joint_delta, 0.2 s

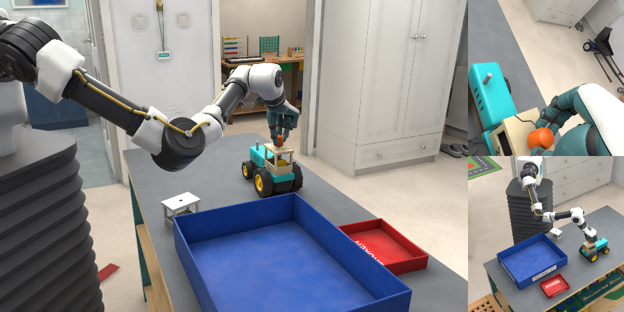R joints 28 44 86 40 -76 4, 536 -516 180, -1 -1 -100, 99 -13 -1, 19, tips 15 31 124, 24 65 125, 5 65 125, -10 41 57, -22 41 51. Torso joints 341. Base. Camera -520 -858 561, 85 39 -37, 41 -91 -2

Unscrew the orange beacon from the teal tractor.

R557526407684476210486t501519493i498489497m500491497r500501499l500501499 B500500500
